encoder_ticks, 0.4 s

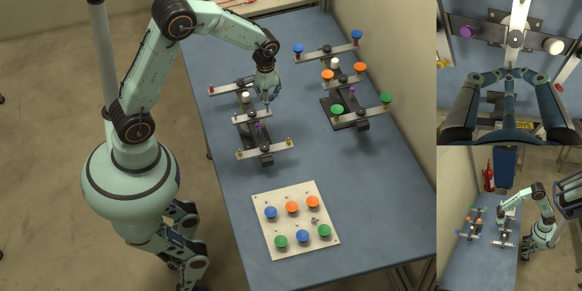R joints -11 18 111 -2 44 -57, 431 86 166, 0 0 -100, 34 94 0, 10, tips 0 -13 146, 11 6 146, -12 7 146. Torso joints 287. Base. Camera 95 -1209 1597, 7 62 -78, 97 -23 -9
1921,2251,3308,2024,2553,1395,10,0,-13,146,11,6,146,-12,7,146,287,0,0,2048

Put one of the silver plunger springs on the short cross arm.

1918,2260,3312,2024,2539,1399,0,0,-4,142,0,-2,140,-1,1,140,287,0,0,2048
